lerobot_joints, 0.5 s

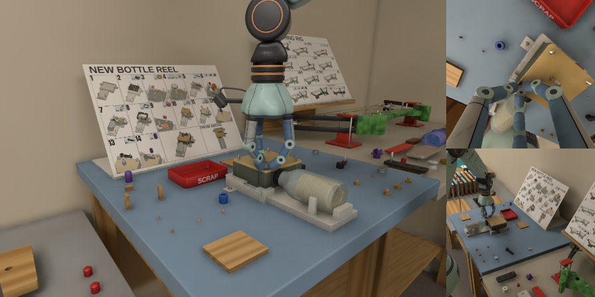R joints -34 18 117 -7 39 123, 344 234 76, 0 0 -100, 9 -100 0, 11, tips 0 -13 146, 13 5 146, -13 5 146. Torso joints 283. Base. Camera -22 610 243, 77 -58 -26, -60 -80 -1
{"j1.pos": -33.6, "j2.pos": 18.4, "j3.pos": 116.8, "j4.pos": -6.8, "j5.pos": 38.8, "j6.pos": 123.4, "grip.pos": 8, "thumb_x.pos": 0.0, "thumb_y.pos": -12.8, "thumb_z.pos": 145.8, "index_x.pos": 12.6, "index_y.pos": 4.8, "index_z.pos": 146.3, "middle_x.pos": -13.3, "middle_y.pos": 4.6, "middle_z.pos": 146.1, "t1.pos": 282.6, "forward.pos": 0.0, "left.pos": 0.0, "turn_left.pos": 0.0}

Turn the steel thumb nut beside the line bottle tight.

{"j1.pos": -33.6, "j2.pos": 18.3, "j3.pos": 116.9, "j4.pos": -6.8, "j5.pos": 38.8, "j6.pos": 131.8, "grip.pos": 0, "thumb_x.pos": 0.0, "thumb_y.pos": 2.5, "thumb_z.pos": 137.8, "index_x.pos": -12.3, "index_y.pos": -0.1, "index_z.pos": 132.3, "middle_x.pos": 6.0, "middle_y.pos": -8.6, "middle_z.pos": 132.9, "t1.pos": 282.6, "forward.pos": 0.0, "left.pos": 0.1, "turn_left.pos": 0.0}
